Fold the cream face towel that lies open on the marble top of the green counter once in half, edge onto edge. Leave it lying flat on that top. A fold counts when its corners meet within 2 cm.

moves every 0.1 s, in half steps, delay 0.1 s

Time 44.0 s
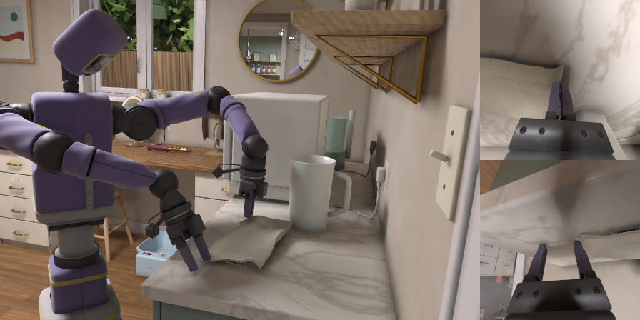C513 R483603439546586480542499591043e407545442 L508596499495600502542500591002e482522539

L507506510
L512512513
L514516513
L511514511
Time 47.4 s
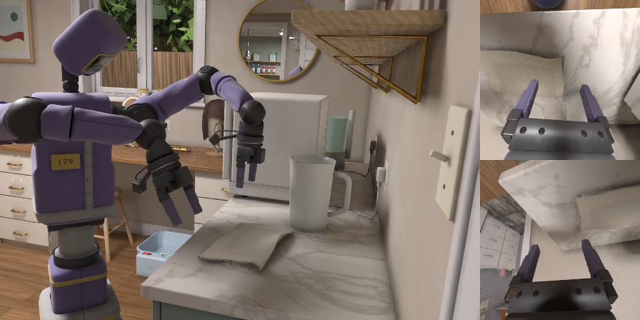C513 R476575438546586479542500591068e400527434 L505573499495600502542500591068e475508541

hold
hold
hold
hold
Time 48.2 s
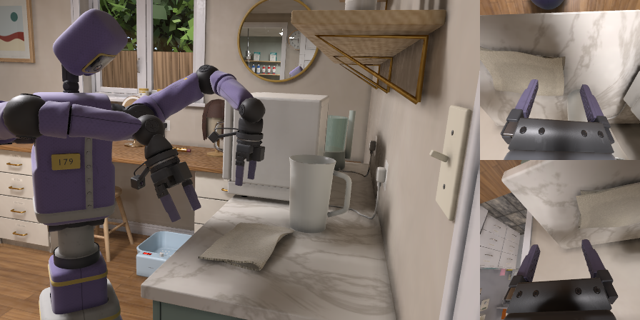C513 R475574438546587479542500591068e399527434 L505572499495600502542500591068e475507541

hold
hold
hold
hold
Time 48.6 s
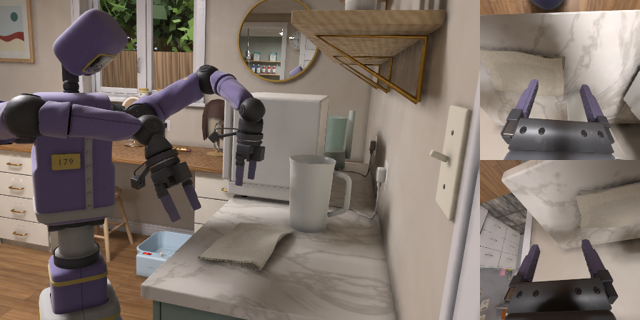C513 R475574438546587479542500591068e399527434 L505573499495600502542500591068e475507541

done
